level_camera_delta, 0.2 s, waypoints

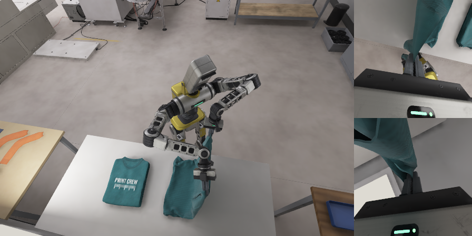R 90 995 238, 2 60 -80, 95 -26 -17, 3. L 151 994 586, -12 98 -19, -98 -8 17, 3. Base. Camera 1391, -5 81 59, 100 6 0

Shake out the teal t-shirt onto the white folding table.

R460500500500506500498 L482500496500507500497 B503500523
